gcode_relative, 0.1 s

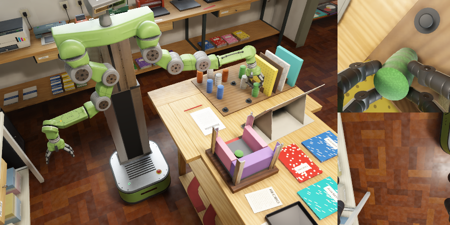R 128 -473 806, 2 -14 -99, 0 99 -14, 126, tips 18 -74 147, 18 74 147, -18 74 147, -18 -74 147. L 244 855 961, 24 24 -94, -66 -67 -34, 30, tips 19 23 146, 18 -22 146, -18 -20 146, -18 22 146. Base. Camera 1273 -166 2070, -67 25 -70, 40 92 -6

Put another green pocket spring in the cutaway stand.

T2 G91 G1 X3.3 Y-2.3 Z11.8 A-0.1 B0.1 C-0.5 S14.9
